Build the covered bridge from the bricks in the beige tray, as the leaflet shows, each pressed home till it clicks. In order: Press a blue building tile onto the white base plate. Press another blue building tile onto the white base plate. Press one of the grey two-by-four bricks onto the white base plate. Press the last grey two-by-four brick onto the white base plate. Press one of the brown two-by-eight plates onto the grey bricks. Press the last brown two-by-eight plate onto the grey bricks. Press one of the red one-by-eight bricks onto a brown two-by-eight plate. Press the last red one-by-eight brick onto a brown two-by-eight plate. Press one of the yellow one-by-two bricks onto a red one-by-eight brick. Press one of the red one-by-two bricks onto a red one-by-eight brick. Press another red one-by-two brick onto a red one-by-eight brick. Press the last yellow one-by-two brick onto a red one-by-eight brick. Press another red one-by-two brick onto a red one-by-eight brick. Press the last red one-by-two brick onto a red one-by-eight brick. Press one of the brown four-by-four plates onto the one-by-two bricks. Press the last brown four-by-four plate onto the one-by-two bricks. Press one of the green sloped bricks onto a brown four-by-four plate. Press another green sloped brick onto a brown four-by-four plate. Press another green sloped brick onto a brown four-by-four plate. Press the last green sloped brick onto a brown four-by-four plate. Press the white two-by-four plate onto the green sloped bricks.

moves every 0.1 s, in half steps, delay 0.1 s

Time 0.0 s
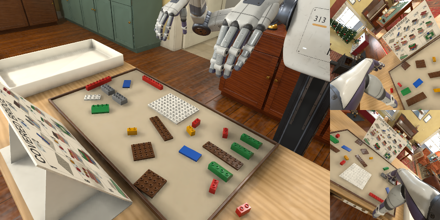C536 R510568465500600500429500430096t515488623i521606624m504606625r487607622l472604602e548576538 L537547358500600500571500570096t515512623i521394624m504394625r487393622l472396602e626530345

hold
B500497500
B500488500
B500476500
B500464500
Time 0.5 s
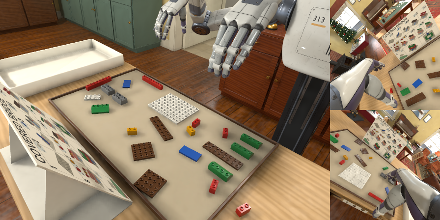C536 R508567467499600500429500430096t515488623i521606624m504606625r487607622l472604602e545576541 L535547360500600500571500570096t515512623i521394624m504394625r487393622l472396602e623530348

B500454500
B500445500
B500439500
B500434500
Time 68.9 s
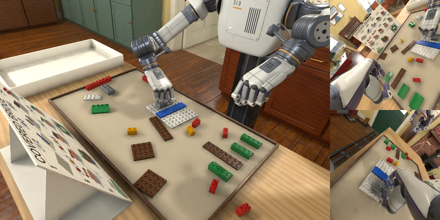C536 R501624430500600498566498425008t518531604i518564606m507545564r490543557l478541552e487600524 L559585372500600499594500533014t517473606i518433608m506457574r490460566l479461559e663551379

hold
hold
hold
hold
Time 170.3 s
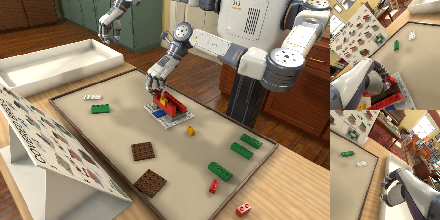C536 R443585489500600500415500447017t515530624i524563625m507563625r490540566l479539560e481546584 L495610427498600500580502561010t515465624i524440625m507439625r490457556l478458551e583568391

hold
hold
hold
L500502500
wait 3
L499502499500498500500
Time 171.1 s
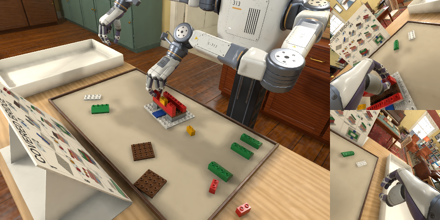C536 R443585489499600500415500447017t515530624i524563625m507563625r490540566l479539560e481546584 L495610427498600500580502561010t515465624i524440625m507439625r490457556l478458551e583568391

L497502497
L496502496
L499502496
L503502497
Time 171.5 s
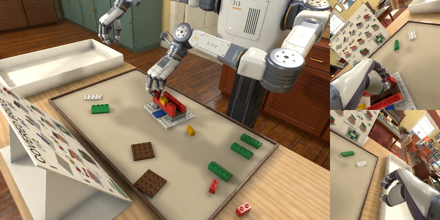C536 R443585489499600500415500447017t515530624i524563625m507563625r490540566l479539560e481546584 L495610427498600500579502561010t515465624i524440625m507439625r490457556l478458551e583568392

L506502500
L504502504
L500502506
L496502504
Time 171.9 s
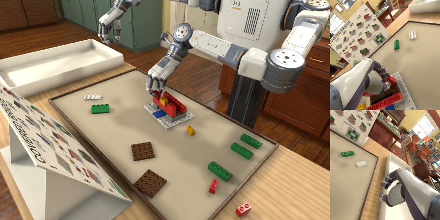C536 R443585489500600500415500447017t515530624i524563625m507563625r490540566l479539560e481546584 L495610427497600500579502561010t515465624i524440625m507439625r490457556l478458551e583568392

L497508500e501498499
L499512499e503498497
L500516497
L499516499
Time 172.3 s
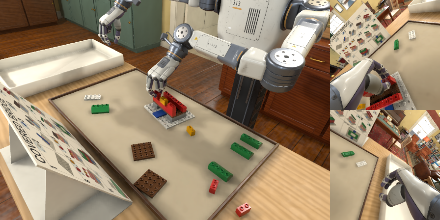C536 R443585489499600500415499447017t515530624i524563625m507563625r490540566l479539560e481546584 L495611427497600500579502561010t515465624i524440625m507439625r490457556l478458551e583568391

L499516499
hold
R497502500501500499500 L499510499
L499506499
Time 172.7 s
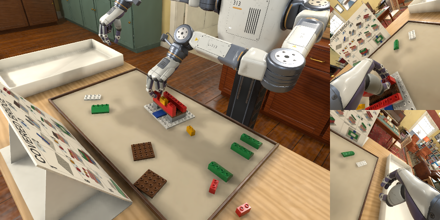C536 R443585490500600500415500447017t515530624i524563625m507563625r490540566l479539560e481546584 L495611427497600500579503561010t515465624i524440625m507439625r490457556l478458551e583568391

hold
hold
R499500499
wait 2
L499504499t501492498i499505499m500504499
L499502499t500499500i500501500m500501500
L499500499t500502500i500498500m500498500
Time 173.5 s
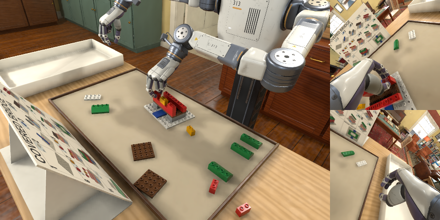C536 R443585490500600500415500447017t515530624i524563625m507563625r490540566l479539560e481546584 L495611427497600500579502561012t515466624i524440626m507439625r490457556l478458551e583568391

L499498499t500504500i500496500m500496500
L500490500t500507500i500492500m500492500r500501502l500501501
L500478500t500508500m500494500r500504504l501503503
L501466499t500504500i500496500m500497500r500501505l500501504
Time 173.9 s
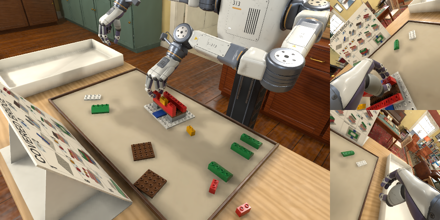C536 R443585489500600501415500447017t515530624i524563625m507563625r490540566l479539560e481546584 L495609427498600500579502561025t515473625i524433625m507432625r490458558l478460552e583567391

L506460492r500501503l500501503
L526466469500504500500r500499505l500499504
L545478446501508499500l501501504e563486457
L565492425501510499500l501501504e588490448
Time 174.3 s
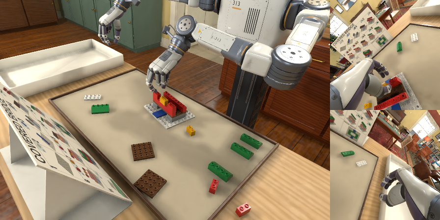C536 R443585490500600500415500447017t515530624i524563625m507563625r490540566l479539560e481546584 L499602422498600500581502559027t515474624i524432625m507432625r490459563l478460557e588564387

L571498420500512497500r500500502e599492448
L572502419500512497500e604496454
L569504419500512497500r500501501e604496463
L569514419499512499500r500501501e603498471
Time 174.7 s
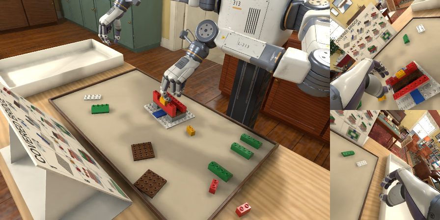C536 R443585489500600500415500447017t515530624i524563625m507563625r490540566l479539560e481546584 L513602406499600500585501553027t515474624i524432625m507432625r490459565l479461559e608563378

L568526423499512499500e602502478
L553546439501510499500e584514489
L538560458501510499500e560520497
L520560477e534520502
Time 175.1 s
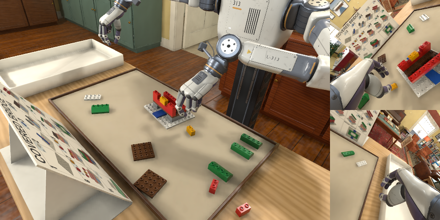C536 R443585489500600500415500447017t515530624i524563625m507563625r490540566l479539560e481546584 L524610393500600500589500546027t515474624i524432625m507432625r490460566l479461559e624565375

L508546490499504499500
L500528497
L500514500
L500504500
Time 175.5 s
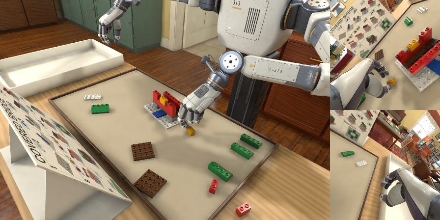C536 R443585489500600500415500447017t515530624i524563625m507563625r490540566l479539560e481546584 L525617392501600500590500544027t515474624i524432625m507432625r490460566l479461559e626567376

hold
hold
L500512500
L500522500
L500528500
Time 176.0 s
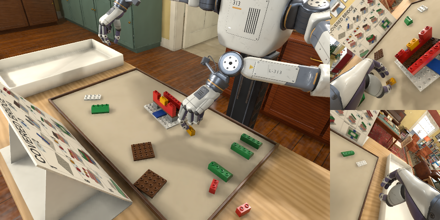C536 R443585489500600501415500447017t515530624i524563625m507563625r490540566l479539560e481546584 L525619392500600500590500544027t515474624i524432625m507432625r490460566l479461559e626568376

L501526499500502500500
L501520499
L501512499
L500506500
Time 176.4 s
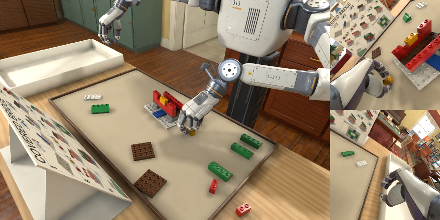C536 R443585489500600501415500447017t515530624i524563625m507563625r490540566l479539560e481546584 L525623392500600500590500544027t515474624i524432625m507432625r490460566l479461559e627570376

hold
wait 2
Lt500495500i500505500m500505500
hold
Lt500495500i500505500m500505500
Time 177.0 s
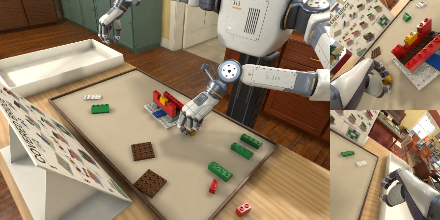C536 R443585489500600501415500447017t515530624i524563625m507563625r490540566l479539560e481546584 L525623392500600500590500544023t515472625i524434626m507434625r490460566l479461559e627570376

Lt500495500i500506500m500505500
Lt500495500i500505500m500505500
Lt500495500i500506500m500505500
Lt500497499i499502499m499501499
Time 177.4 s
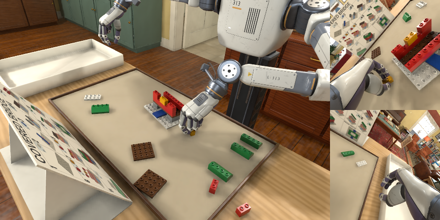C536 R443585489500600501415500447017t515530624i524563625m507563625r490540566l479539560e481546584 L525623392500600500590500544013t515468625i524440626m507440626r490460566l479461559e627570376

Lt501490497i499505498m499504498r500500498l500499499
Lt502483494i498507497m499506497r500500497l501500497
Lt502482494i499508497m500507497
Lt502482494i499510497m500509497r500500497l501500497
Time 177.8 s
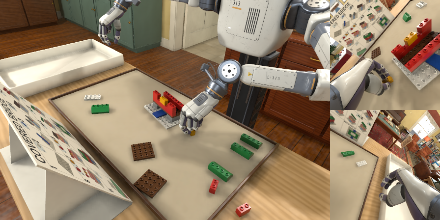C536 R443585489500600501415500447017t515530624i524563625m507563625r490540566l479539560e481546584 L525623392500600500590500544011t515466624i524440626m506440625r490460564l479461558e627570376

Lt502483494r500500497
Lm499509496l500500498
Lr500500497l500500498
hold
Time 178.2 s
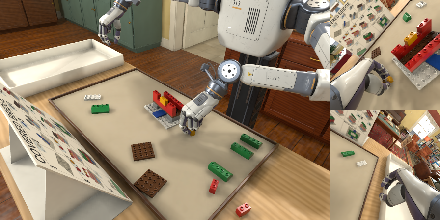C536 R443585489500600501415500447017t515530624i524563625m507563625r490540566l479539560e481546584 L525623392500600500590500544010t515466624i525441626m506440625r490460561l479461555e627570376

L500498500r500499497l500499498
L500486500
L500470500
L500444500500498500500r500499498l500499499
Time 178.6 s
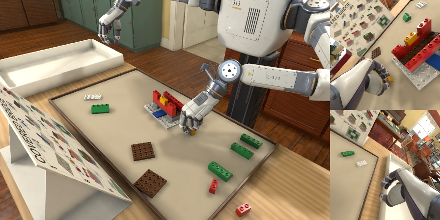C536 R443585489500600501415500447017t515530624i524563625m507563625r490540566l479539560e481546584 L525622392501600500590500544010t515466624i525441626m506441625r490459558l479460553e627569376

L500424503500494500500
L495404510500492500500e483454491
L489400523500490500500i498508497m500507497r499499499l500499499
L474426558500490500500
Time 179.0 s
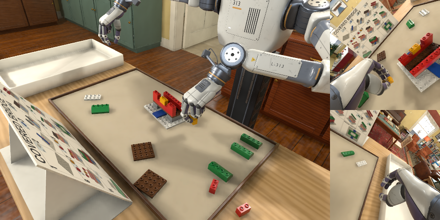C536 R443585489500600501415500447017t515530624i524563625m507563625r490540566l479539560e481546584 L525606393500600500588500547007t515464624i524442625m506442625r490458556l478459552e624562374

L460466593500490500500
L450494612500490500500
L449502613500488500500e386502532
L455514600500488500500
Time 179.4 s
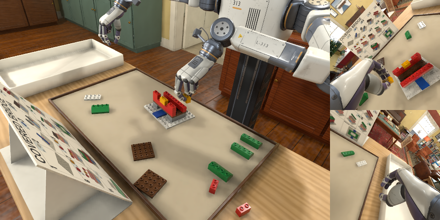C536 R443585489500600501415500447017t515530624i524563625m507563625r490540566l479539560e481546584 L517599410500600500584500554007t515464624i524443625m506442625r490458556l478458551e605562378

L465524580500492500500
L481536547501494499500
L493540519
L499532501500498500500
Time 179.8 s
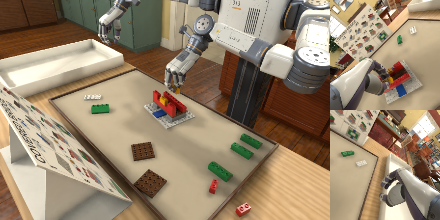C536 R443585490500600501415500447017t515530624i524563625m507563625r490540566l479539560e481546584 L511604424500600500581500558007t515464624i524443625m506442625r490458556l478458551e594565384

L500518500
hold
hold
hold
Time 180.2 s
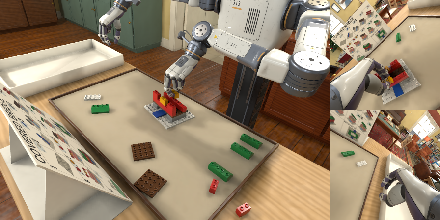C536 R443585489500600501415500447017t515530624i524563625m507563625r490540566l479539560e481546584 L511608424500600500581500559008t515465624i524442625m506441625r490458556l478458551e594567384

hold
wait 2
L501504499498494504500
L502508496497490506500
L503510497498492504500
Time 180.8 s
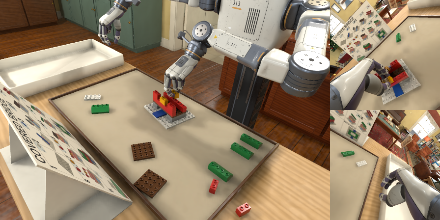C536 R443585489500600501415500447017t515530624i524563625m507563625r490540566l479539560e481546584 L511608424499600499580501561010t514466624i524442625m507441625r490458556l478458551e595567384

L500508497
L500508500
L500508500
hold
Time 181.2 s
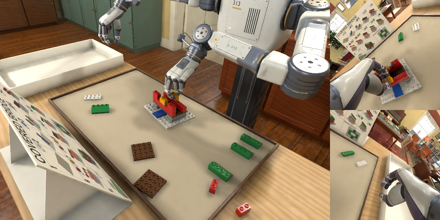C536 R443585489500600501415500447017t515530624i524563625m507563625r490540566l479539560e481546584 L511610424497600499578503562010t514466624i524442625m507441625r490458556l478458551e595568384

hold
hold
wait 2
L497504497
L496504496
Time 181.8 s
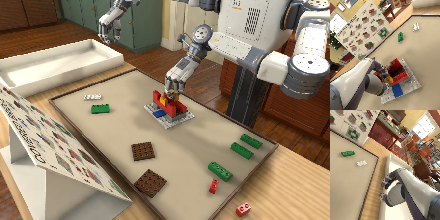C536 R443585489500600501415500447017t515530624i524563625m507563625r490540566l479539560e481546584 L511610424497600499578503562010t514466624i524442625m507440625r490458556l478458551e595568384

L499502496
L504502499t504483494r500499500
L506504503
L504504504
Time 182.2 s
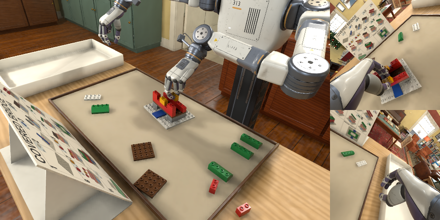C536 R443585490500600501415500447017t515530624i524563625m507563625r490540566l479539560e481546584 L512610423497600499578503562010t515466624i524442625m507440625r490457556l478458551e595569384

L500502506
L496504504
L496508501
L499514499
